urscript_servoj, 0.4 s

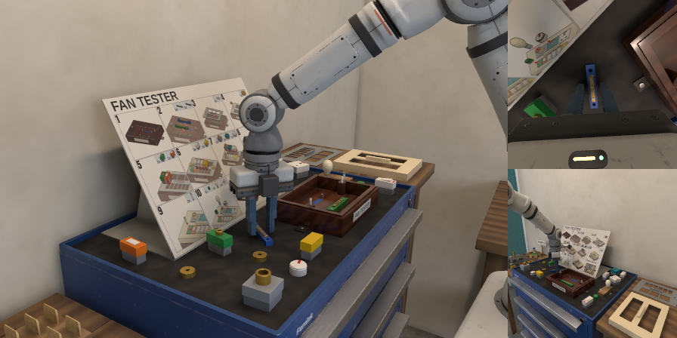R joints -23 23 105 0 52 54, 525 198 21, 0 0 -100, -52 -86 0, 26. Torso joints 476. Camera 48 828 389, 59 -75 -30, -78 -62 1
servoj([-0.4027, 0.3964, 1.8324, -0.0014, 0.9128, 0.9479])
rq_move(194)
set_torso([0.476])

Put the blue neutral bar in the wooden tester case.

servoj([-0.4040, 0.4055, 1.8407, -0.0016, 0.8959, 0.9492])
rq_move(234)
